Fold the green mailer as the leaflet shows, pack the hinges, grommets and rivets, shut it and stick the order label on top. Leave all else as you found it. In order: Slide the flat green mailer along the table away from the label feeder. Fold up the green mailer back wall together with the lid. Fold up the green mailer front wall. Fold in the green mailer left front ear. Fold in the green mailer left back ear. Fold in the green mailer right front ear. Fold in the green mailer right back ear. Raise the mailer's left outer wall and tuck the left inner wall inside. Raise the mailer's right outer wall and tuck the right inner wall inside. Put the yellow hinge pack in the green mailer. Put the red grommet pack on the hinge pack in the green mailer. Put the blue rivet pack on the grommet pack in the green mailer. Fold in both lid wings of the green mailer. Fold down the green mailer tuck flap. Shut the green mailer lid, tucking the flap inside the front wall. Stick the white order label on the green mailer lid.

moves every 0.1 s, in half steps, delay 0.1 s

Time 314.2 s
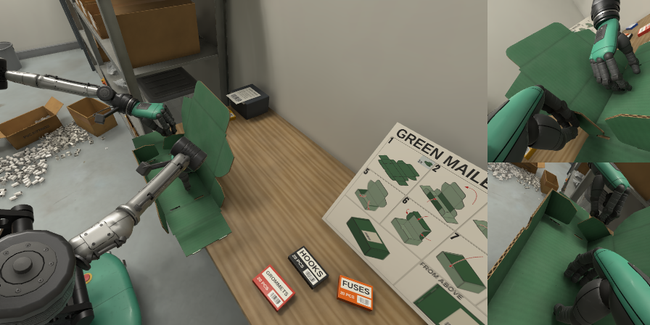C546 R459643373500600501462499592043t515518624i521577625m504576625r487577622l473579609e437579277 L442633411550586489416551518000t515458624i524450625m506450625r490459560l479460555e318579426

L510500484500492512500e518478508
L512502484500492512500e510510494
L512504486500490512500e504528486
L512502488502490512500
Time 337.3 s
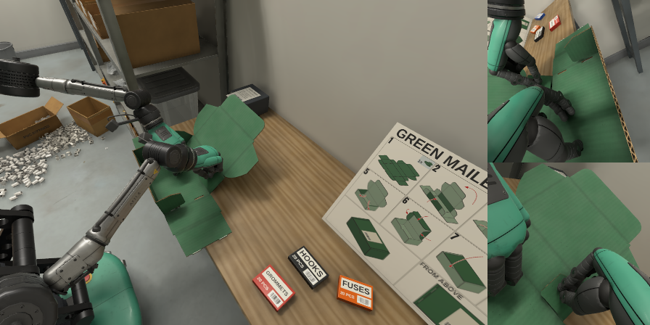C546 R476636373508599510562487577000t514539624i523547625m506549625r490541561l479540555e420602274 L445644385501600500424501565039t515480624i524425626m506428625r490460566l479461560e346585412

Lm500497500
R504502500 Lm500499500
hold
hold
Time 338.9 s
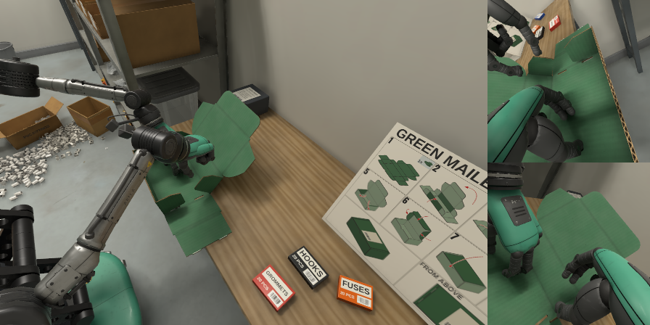C546 R470622367502600508537492593036t515521624i524572625m506572625r490540566l479539560e426597267 L445644385500600500424500565040t515480625i524426626m506425625r490460566l479461560e346585412

R514496494496464504500
R514496494496464506500 Lt500501500
R514496494496462506500 Lt500501499
R514496494496462504500
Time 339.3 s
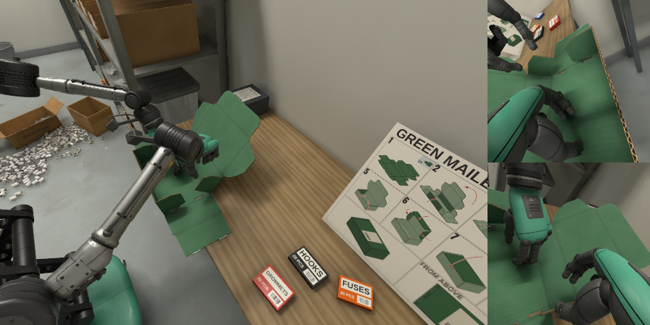C546 R472621365498600505515495599036t515521624i524572625m506572625r490540566l479539560e429593269 L445644385500600500424500565040t515480625i524426626m506425625r490460566l479461560e347584412

R512496494496464504500
R512496496496464504500
R512496496496464504500
R514496496496464504500
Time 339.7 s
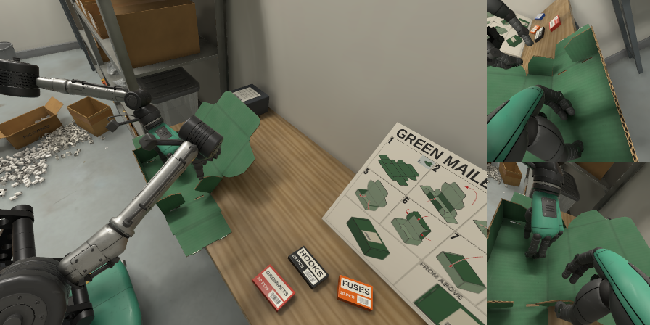C546 R474620363495600502487498599036t515521624i524572625m506572625r490540566l479539560e432588275 L446644385501600499424501565040t515481624i524426625m506426625r490460566l479461560e346585412

R512496496496468504500 Li499500500
R510496496496474504500
R508498498498480502500
Lt500499501
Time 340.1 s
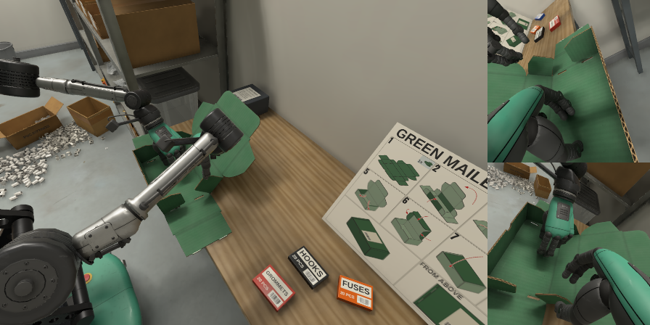C546 R476618362492600497463500593036t515521624i524572625m506572625r490540566l479539560e435581283 L445644385501600500424501565040t515481624i524426625m506426625r490460566l479461560e346585412

hold
Li500500501
Lm501500501
R504504502498500502500
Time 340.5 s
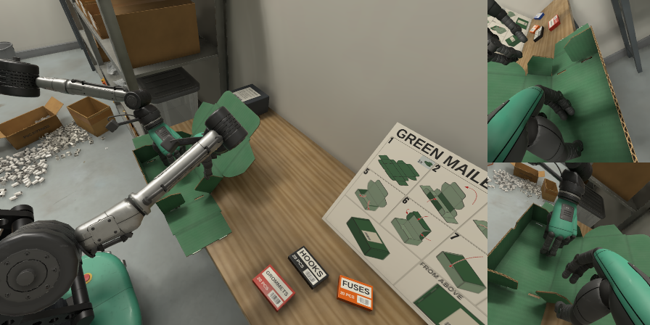C546 R476618362493600497461500592036t515521624i524572625m506572625r490540566l479539560e435581283 L445644385500600500424500565040t515480624i524425625m506425625r490460566l479461560e347584412

R504518502
R504530502
R504538502498500502500
R504538502498500504500
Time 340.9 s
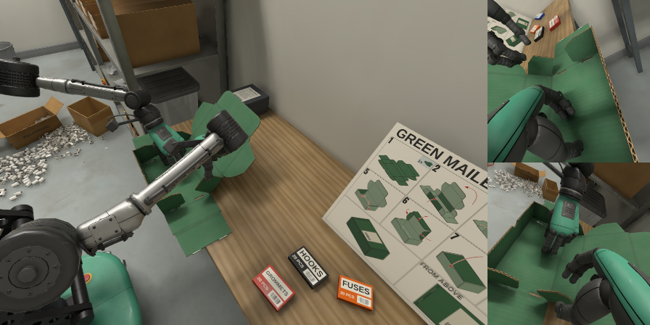C546 R476621362492600496461500592036t515521624i524572625m506572625r490540566l479539560e435581284 L445644385501600500424500565040t515480625i524426625m507426625r490460566l479461560e346585412

R504538502
R504536502500500502500 Lm500499501
R504522502
hold
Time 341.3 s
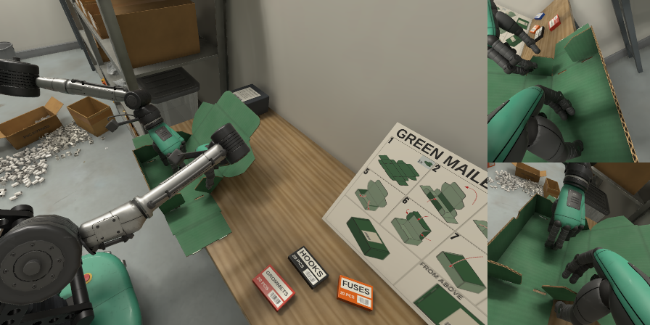C546 R477629362490599496461500592036t515521624i524572625m506572625r490540566l479539560e434582287 L445644385501600500424500565040t515480625i524426625m507426625r490460566l479461560e346585412

R502502502
Lt500501500
Rt500502500i500498500m500497500
Rt500504500i500496500m500495500
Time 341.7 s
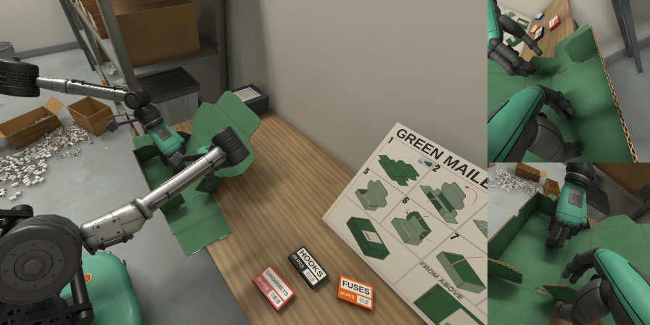C546 R477630362490599496461500592036t515521624i524572625m506572625r490540566l479539560e434582287 L445644385501600500424501565040t515481625i524426625m506426625r490460566l479461560e346585412

Rt500504500m500495500
Rt500504500i500496500m500495500
Rt500503500i500496500m500495500
Rt500503500i500496500m500495500
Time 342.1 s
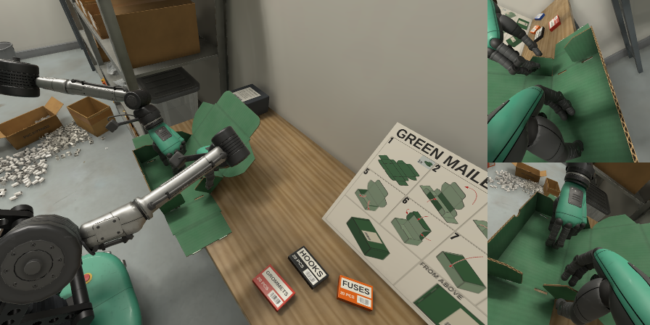C546 R477630362490599496461500592025t515526624i524567625m506565625r490540566l479539560e434582287 L446644385501600500424501565040t515481624i524426625m506426625r490460566l479461560e346585412

Rt500503500i500496500m500495500
Rt500504500i500496500m500495500 Li499500500m499498500
Rt500504500i500496500m500495500
Rt500504500i500496500m500495500
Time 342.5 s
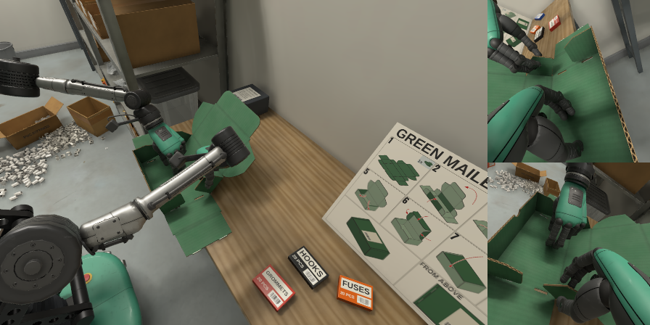C546 R477630361490599496461500592015t515530624i524562625m506559626r490540566l479539560e434582287 L445644385501600500424501565040t515481624i523426625m506426625r490460566l479461560e346585412

Rt500504500i500496500m500495500 Lt501500500
Rt500504500i500496500m500494499 Lm500499501
Rt500504500i500496500m500494499
Rt500504500i500496500m500496500 Lm501499501
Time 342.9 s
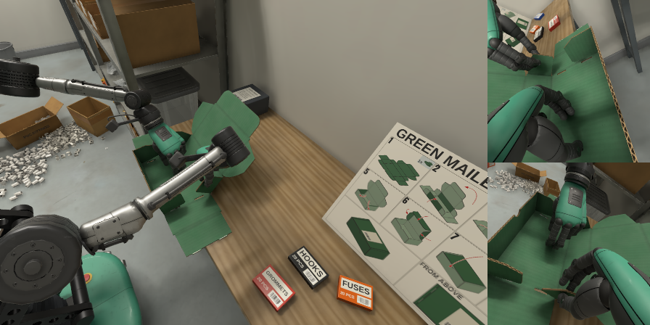C546 R477630362490599496461500592006t515534624i524557625m506553625r490540566l479539560e434582287 L445644385501600500424501565040t515481624i523425625m506425625r490460566l479461560e346585412

Rt500499500i500495500m500501500 Li500500501
Ri500495500m500501499
Rt500506498i499498499m500496498 Li500501501
Rt501519494i498494497m499490496r500500498l500500498
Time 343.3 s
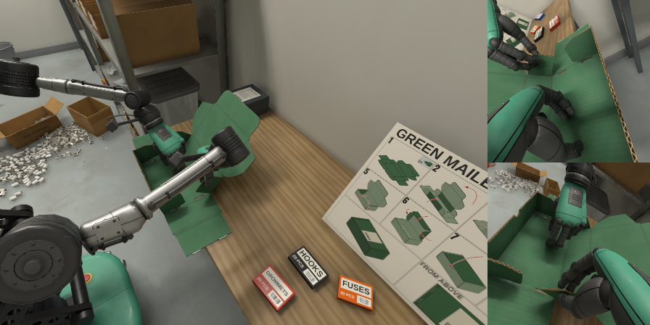C546 R477630362490599496461500592003t515534624i524552625m506553625r490540566l479539560e434582287 L445644385501600500424501565040t515481624i524426625m506426625r490460566l479461560e346585412

Rt503530488i497490495m498485493r500500497
Rt504530486i497489495m498482490l501500497
Ri497489494m497481489r500500497
Rt503529486i497488494r500500497l501501497
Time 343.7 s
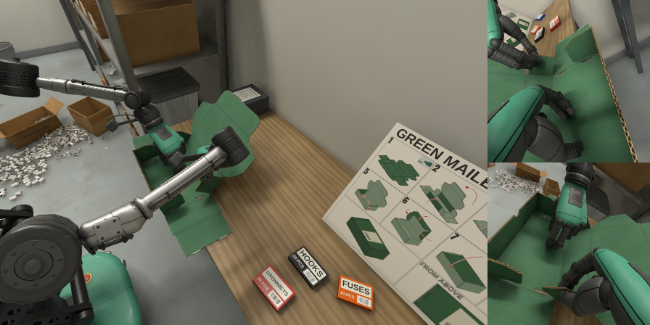C546 R477630362490599496460500592000t515539624i523550624m508553626r490540563l479539557e434582287 L445644385501600499424501565040t515481624i524426626m506426625r490460566l479461560e346585412

hold
Ri498489495r500500497l500500498
Rl500500498
Rt505529487m499480489r500501497l500500498
hold
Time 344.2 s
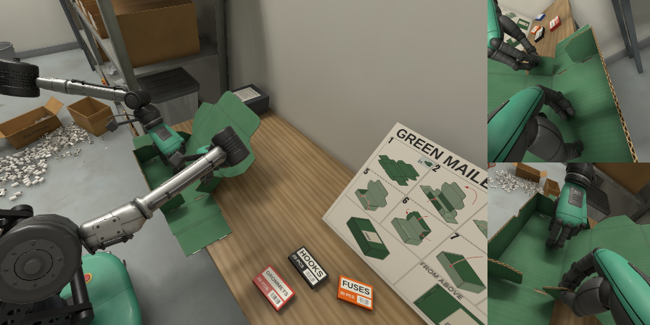C546 R477630362490599496460500592000t514539624i523550624m506553626r490540559l479540554e434582287 L445644385501600499424501565040t515481624i524426626m506426625r490460566l479461560e346585412

Rr500501498l500501498
hold
hold
R502504500t505529486m498480488r500501499l500501499 Lt501500501
R488508498502504492500
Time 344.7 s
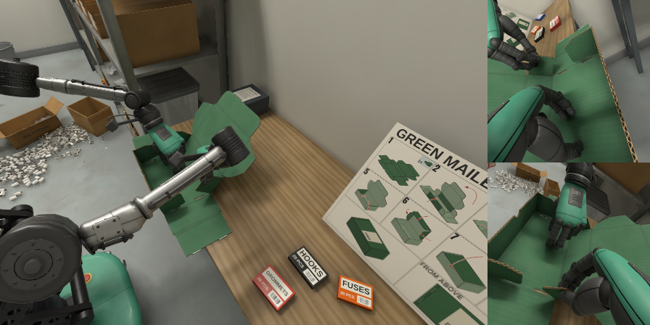C546 R477629362490599496460500592000t514539624i523550624m506553626r490541557l478541551e434582287 L445644385501600499424501565040t515481624i524426626m506426625r490460566l479461560e346585412

R470512494506508486500
R466514496506518484500e483548424
R470516502506528488500 Li499500500
R476516508506534490500
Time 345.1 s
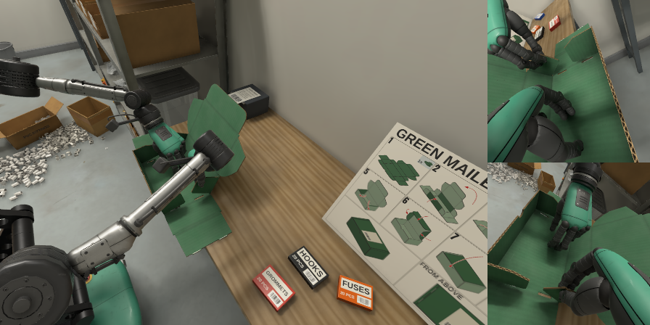C546 R472630361498600500466500594000t515539624i523550624m507552626r490542556l478542551e431589276 L445644385501600500424501565040t515480625i524426626m506425625r490460566l479461560e346585412

R480516508504536490500
R482518508502536490500
R484518506502532490500 Lt500501500
R486518504502526492500 Lm500499500
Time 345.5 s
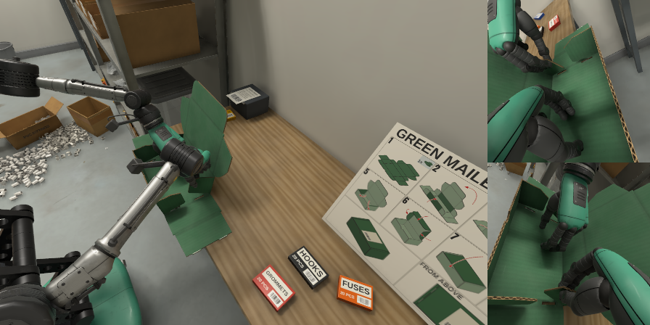C546 R468633362507600503490498600000t515539624i523550624m507552625r490542556l478542551e427595266 L445644385500600500424500565040t515480625i524425625m506425625r490460566l479461560e347584412

R488518502502518492500 Li500501500
R492520500502510496500
R496520500500504498500 Lt501502500
R500520500t506529486r499501500
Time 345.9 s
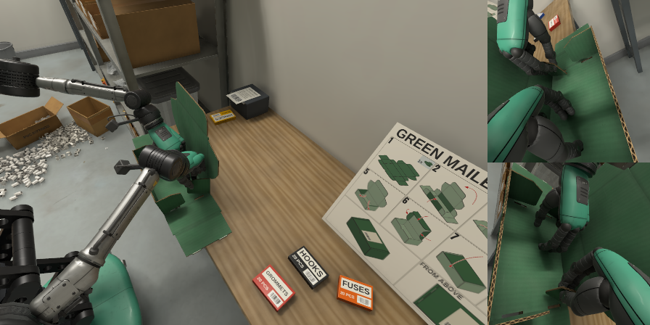C546 R465635363514599503504496600000t515539624i523550624m507551625r490542556l478542551e424598262 L445644385500600500424500565040t515480625i524425625m506425625r490460566l479461560e347584412

R504522500
Lt501502500
hold
Lm500500501
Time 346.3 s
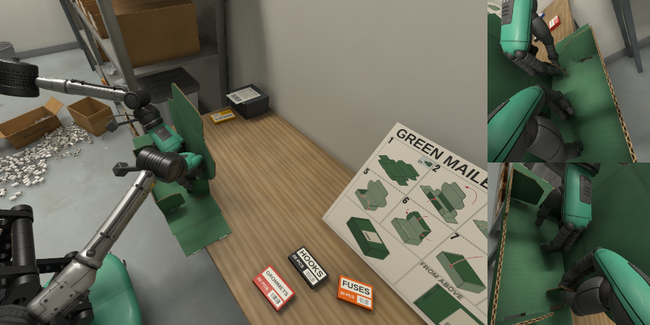C546 R465636363516599504504496600000t515539624i523550624m507551625r489543556l478542551e423599262 L445644385501600500424501565040t515480624i524425625m506425625r490460566l479461560e347585412

Li500502500
L492524504
L492498506
L490464506
L494422506t500500501m500501500e492466528
L490402508500498500500t499499500i500499500e484460534
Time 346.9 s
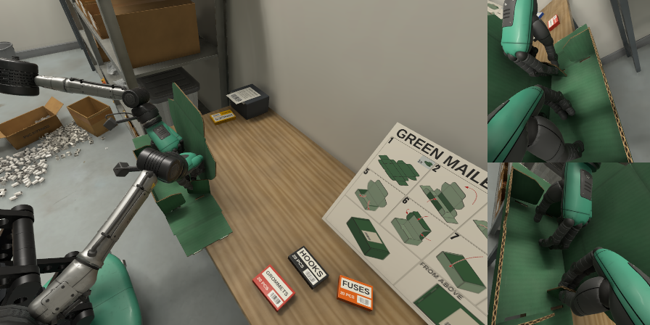C546 R465636363515599504504496600000t515539624i523550624m507551624r489543556l478542551e423599262 L444641386499600501424499565041t516482624i524427625m506425626r490460566l479461560e345584414

L466418524494490492500e446474541
L442444541488484484500
R502516498 L425466555484480478500
L419480557484478476500
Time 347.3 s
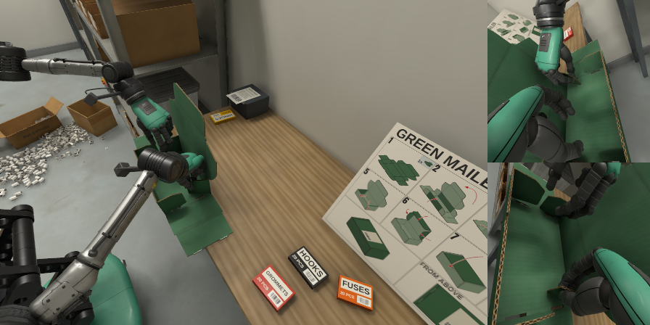C546 R465636363516599504504496600000t515539624i523550624m507551624r489543556l478542551e423599262 L435622392508600496419509558040t515481624i524426625m506425626r490460566l479461560e327578425

L421486555484476478500
L427488551486478478500
L442490545488482482500
L456494536490488486500
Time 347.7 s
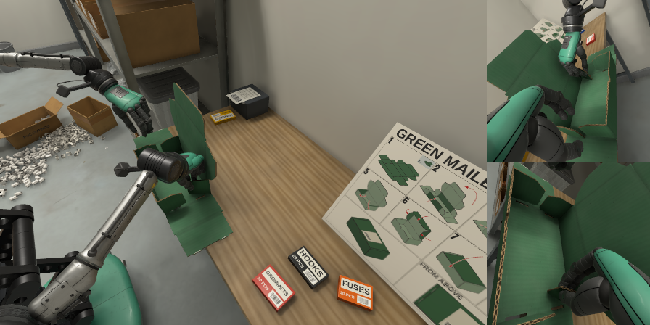C546 R465636363516599504504496600000t515539624i523550624m507551624r489543556l478542551e423599262 L421619402524596489414527544040t515481624i524426625m506425626r490460566l479461560e307576428

L476498520494494492500
L494502508
hold
hold
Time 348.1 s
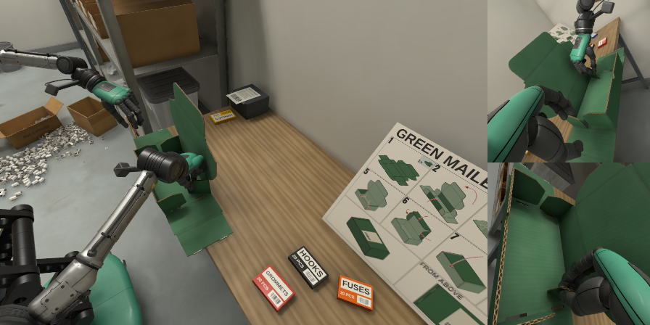C546 R465636363516599504504496600000t515539624i523550624m507551624r489543556l478542551e423599262 L415618406532594487414535538040t515481624i524426625m506425626r490460566l479461560e297573428

hold
Lt500503501i500495501m500499500r500500501
Lt500513502i499486502m500491501r500502511l501502505
Rt507529485i497488494m497483490 Lt500523500i498475500m499480501r498488541l501500525
Lt500526498i498476498m498478501r496456553l497477545
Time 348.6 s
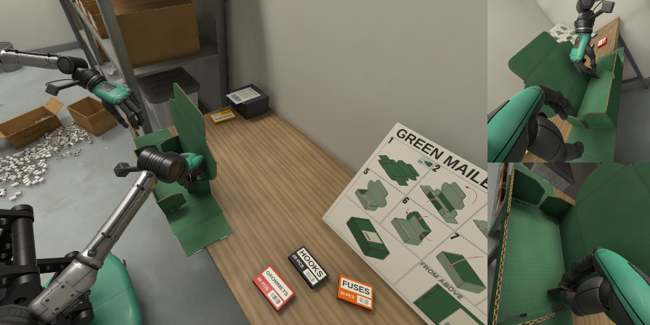C546 R465636363516599504504496600000t515539624i523550624m507551624r489543556l478542551e423599262 L415618406532594486414534538049t515485625i524420626m506423626r491461569l479461561e297573428

Lt500519497i498486498m498479499r496438541l490443539
Li499492498m499486498r499450515l492441518
Lr501474501l496458497
Lr501488498l501484495
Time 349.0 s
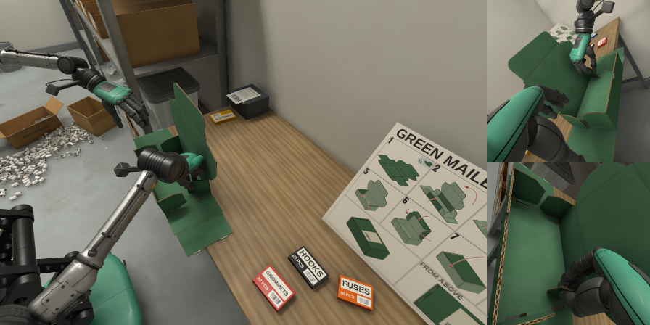C546 R465636363516599504504496600000t516538624i524550624m507550624r489543556l478542551e423599262 L415618406532594486414534538096t515511623i521396625m504396626r487406623l472414609e297573428

L498504500498498500500r500493499
L484516502496494492500l500497498
L468528502494490482500
L456536504494488476500
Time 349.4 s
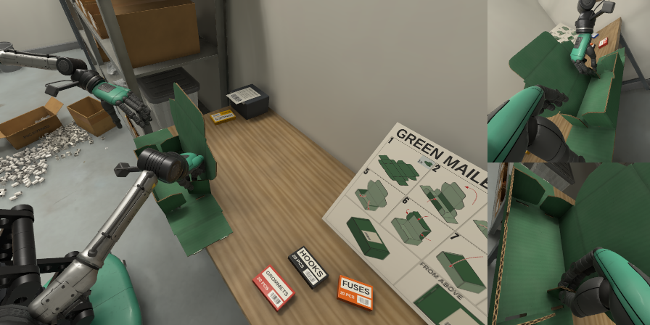C546 R465636363516599504504496600000t516538624i524550624m507550624r489543556l478542551e423599262 L414619407534593486414537536096t515512623i521394624m504393625r487394622l473398604e295572427

L454540504494486476500
L458540502494486478500
L464536500494488480500e448540457
Rm498484491 L466532502496488482500
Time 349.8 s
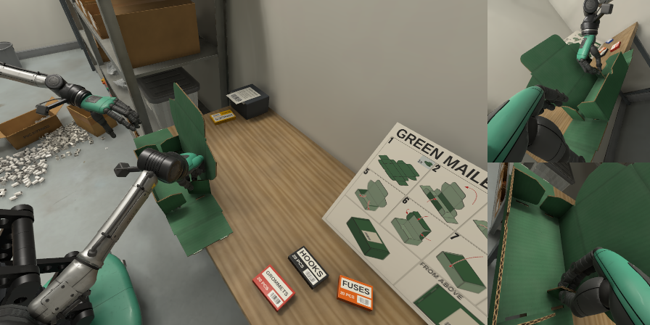C546 R465636363516599504504496600000t516538624i524550624m507550624r489543556l478542551e423599262 L404627407553584486420555524096t515512623i521394624m504393625r487393622l472399604e279576420

L468532504496488482500
L464542504494486476500
L458552506494484472500
L462558506494482468500
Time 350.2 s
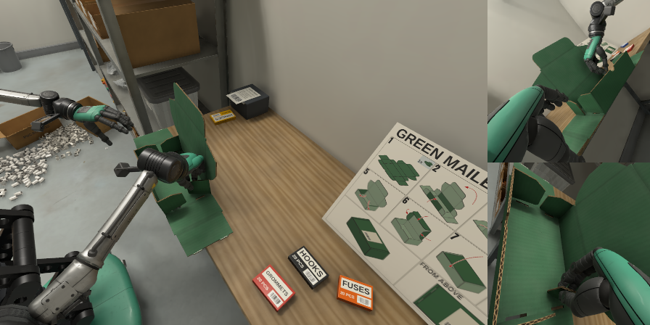C546 R465636363516599504504496600000t515538624i524550624m506551624r489543556l478542551e423599262 L397634409567573489428568514096t515512623i521394624m504393625r487393622l472399604e269594399

L476560506496484466500e522600342
L490562504498484466500
L500562502500484466500
L508562502500486464500e589554419
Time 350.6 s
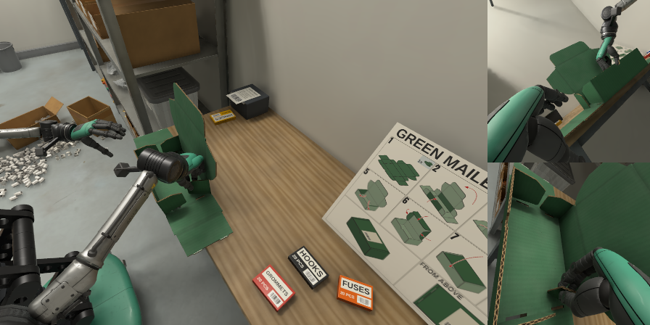C546 R465636363516599504504496600000t515538624i524550624m506551624r489543556l478542551e423599262 L392645410582557495443582505096t515512623i521394624m504393625r487393622l472399604e273609375

L510564502500486464500e599544445
L512562502500486466500
L512562504500486466500
Rt507530486i496488494m499485492 L512556504500488470500
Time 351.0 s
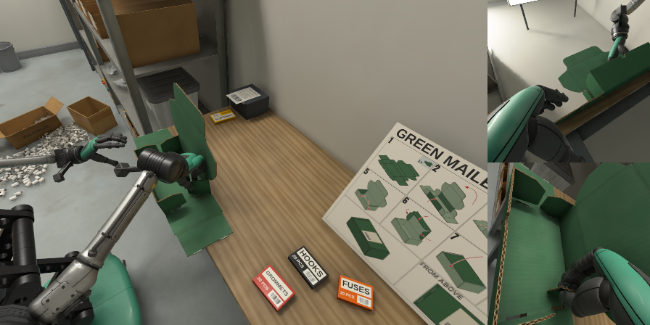C546 R465636363516599504504496600000t515538624i524550624m506551624r489543556l478542551e423599262 L394658411595530507470596500096t515512623i521394624m504393625r487393622l472399604e299619364

L512550506500490476500
L516542508500490482500
L532530512498490492500
L548518517498492502500
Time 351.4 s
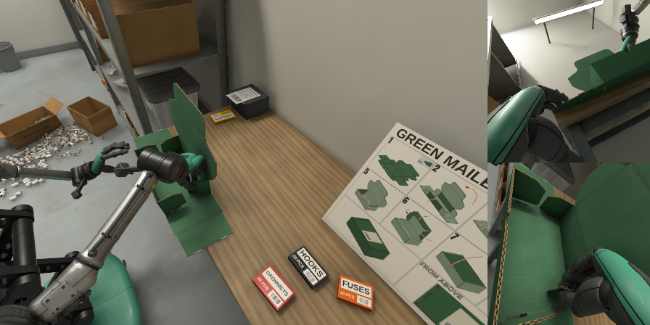C546 R465636363516599504504496600000t515538624i524550624m506551624r489543556l478542551e423599262 L396666412598513514487599499096t515512623i521394624m504393625r487393622l472399604e314619371

L556510521498494510500e552488519
L552504519498496512500
L532502510
hold
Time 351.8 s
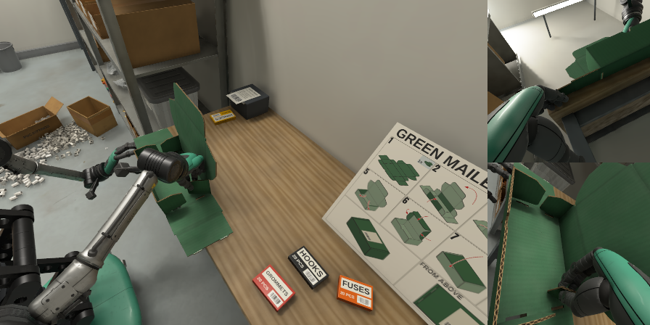C546 R465636363516599504504496600000t515538624i524550624m506551624r489543556l478542551e423599262 L407668416597517519484599497096t515512623i521394624m504393625r488393621l472399604e326617376

Ri496487493
L508502504
hold
hold
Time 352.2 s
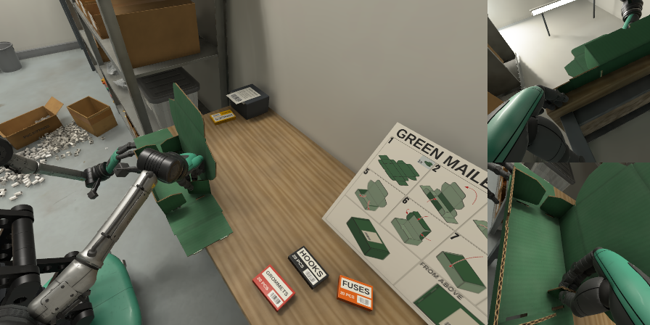C546 R465636363516599504504496600000t515538624i522550624m506551624r489543556l478542551e423599262 L407668416597516519484599497096t515512623i521394624m504393625r488393621l472399604e326617377

L502484500500504500500t500497501i500507501m500504500r499504500l500504502
L498466498500506498500t500492501i500513501m500509500r499509500l500509504
L500460502500514492500t500489501i500515501m500512500r499512500l500512505
L502462506502520486500t500488500i500512500m500512500r500512500l500512502
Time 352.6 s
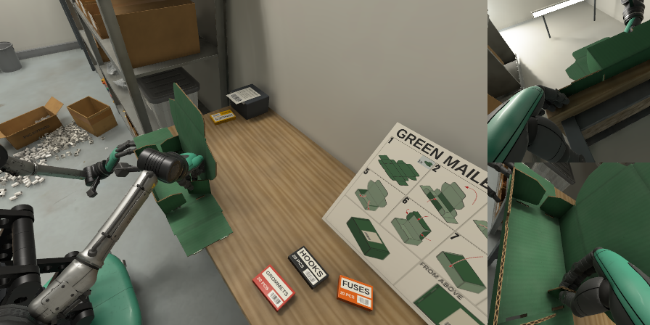C546 R465636363516599504504496600000t515538624i522550624m506551624r489543556l478542551e423599262 L407665416597515517485599497094t515509624i521402625m504398625r488398622l473405607e323618372

L506454510500528492500t500488500i500512500m500512500r500512500l500505500
L508444510500532504500t500488500i500505500m500512500r500512500l500502499
L506438502502532516500t500494500i500505500m500505500r500505500l500501500e436510489
L504436494502528524500t500495500i500503500m500505500r500505500l500502500
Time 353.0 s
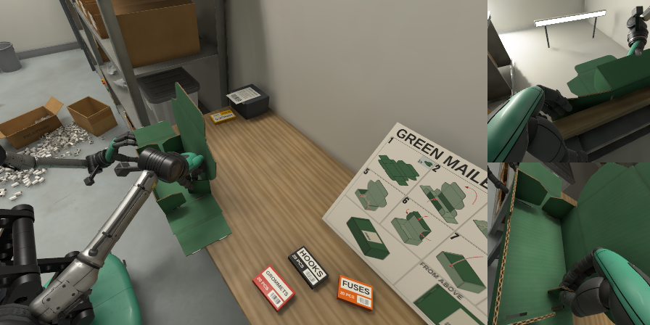C546 R465636363516599504504496600000t515538624i522550624m505550624r489543556l478542551e423599262 L408653417599512496488599501060t515492624i521416625m504417625r487416622l473415609e316619374

L506438488504524528500t500496500m500502500
R500516498 L512438490508522530500t501492500i500504500m500502500
L518442490510518532500t501482498i500509499m500504499
L522446488510514532500t500499500i500499500m500499500
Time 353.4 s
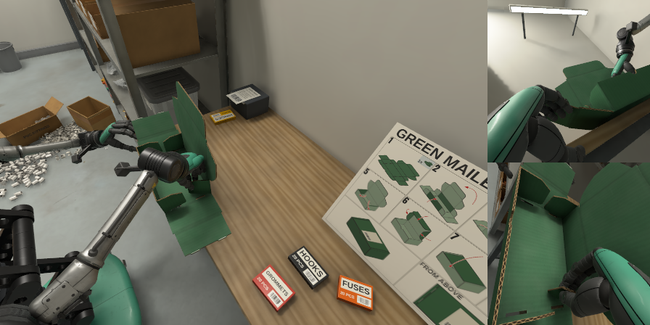C546 R466636363515599503504496600000t515538624i522550624m505550624r489543556l478542551e423599262 L409642415593531481470595507051t515487624i521421625m504420625r487419622l473417609e305619374

L526448486512512532500t500505500
Rm499486493 L534450486514510532500m500495501e469476560
L542452484516510532500t500504500i500496500
L548456483516512530500i500496500m500499500
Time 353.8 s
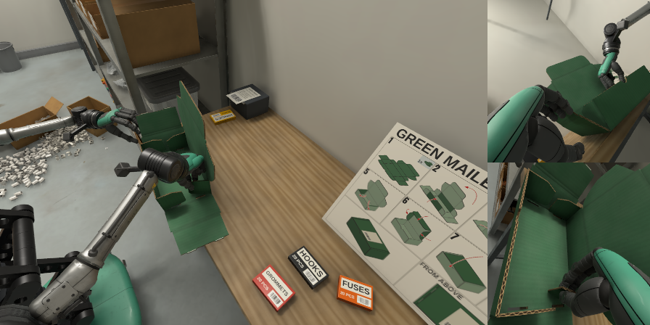C546 R466636363516599504504496600000t515538624i522550624m506550624r489543556l478542551e423599262 L414632411581554477449584519049t515485624i521423625m504420625r487419622l473417609e297615383

L552462481516514526500i501495500m500501500
L554470479516518522500
L552480481514524514500
L552490481510530506500i500499501m500497501
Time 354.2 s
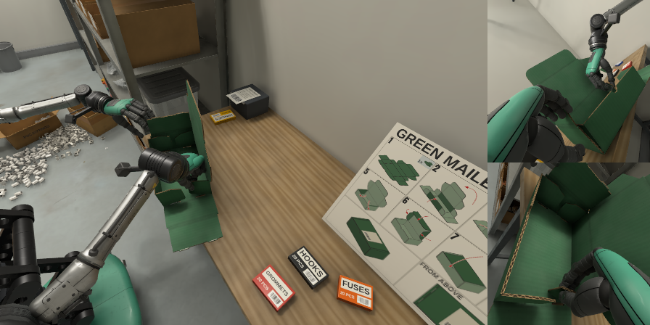C546 R466636363516599503504496600000t515538624i522550624m507550624r489543556l478542551e423599262 L424625407566571476437570535051t515486624i522419625m504422625r487419622l473417609e301609399

L550504479506534500500i499498501
L548516479504538498500m501491503
L544524478504538498500m501489503
R494514502500500504500t505531485m498490495 L538528484504534498500i498495500m502490502
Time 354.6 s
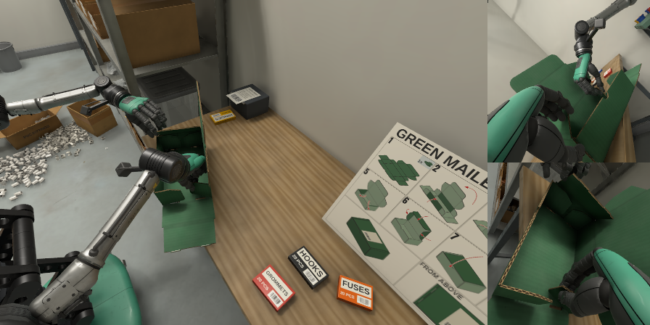C546 R466636363516599503505496600000t516538624i522551624m507548624r489543556l478542551e423599262 L434625403557574465448566555049t515486624i522422626m503423625r487419622l473417609e322605404

L528532490502526500500i498494500
L520530494502520500500m502496501
L512520496502512500500i498493500m502500501
hold
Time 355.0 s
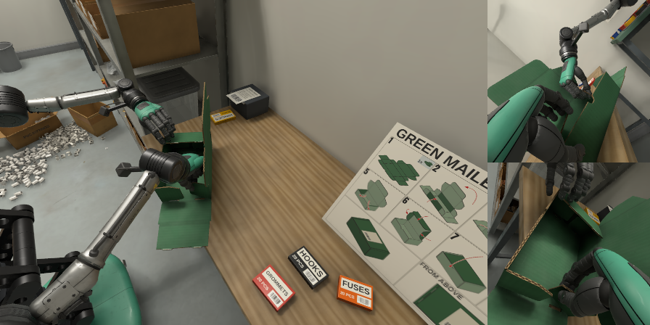C546 R466636363515599503505496600000t517537624i522551624m508548624r489543556l478542551e423599262 L438631401551575457460564565054t515487624i521422626m504414626r487419622l473417609e333601404

Li499492499m501504500
Lm500505500
Lm499506499
Li501501500m499506499
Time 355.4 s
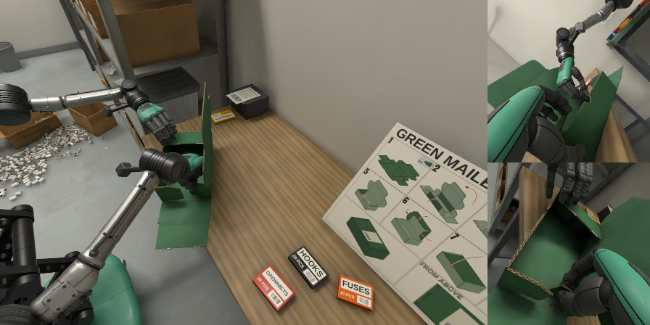C546 R466636363515599503505496600000t517538624i522551624m508548624r489543556l478542551e423599262 L439631401550575457460564566057t515487624i520415625m505415626r487419622l473417609e334601404

L500504502i501505500m499506499
R494514502 Lm499507499
R494512502 L500506504
R494510502 L498508504m500507499
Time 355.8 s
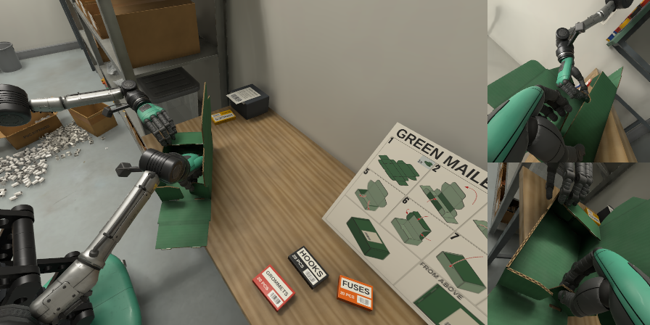C546 R466636363515599503505496600000t517538624i522551624m508548624r489543556l478542551e423599262 L439631400550575457460564566054t515487624i521418625m504417626r487419622l473417609e334601404

R494506502t503531485i498485493 L496508500
R494504502 L492506496500496500500
L488506492500492500500
Ri499484492 L482504486500488500500
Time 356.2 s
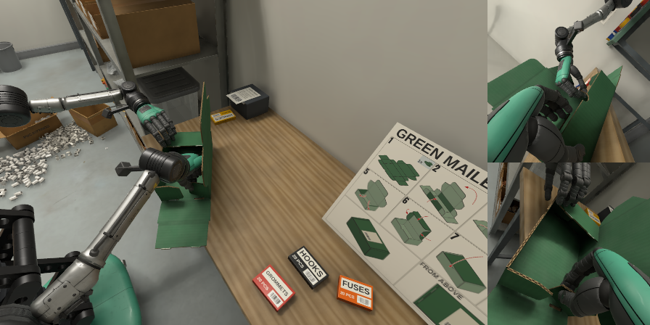C546 R466636363515599503505496600000t516538624i520551624m507548624r489543556l478542551e423599262 L438632401551575458459564565052t515487624i521419625m504421625r487419622l473417609e330603403

L476502478500484500500
L470500472500480500500i500501501m500502500
R496504502t501532485i496488494 L468500466500476500500m500501500e420522485
Ri495490495m497489494 L468500462500474500500m500498500
